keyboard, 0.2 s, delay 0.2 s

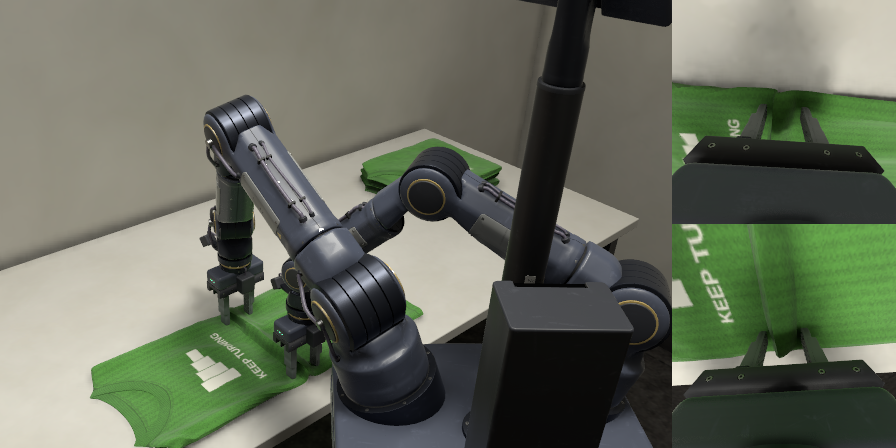R -25 944 1106, 0 100 0, 74 0 67, 48. L -170 944 1265, 0 100 0, 74 0 67, 48. Base. Camera 961, 2 49 87, 100 -4 0

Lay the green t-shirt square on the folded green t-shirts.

R> a1 s2 x11 L> a2 s1 x11
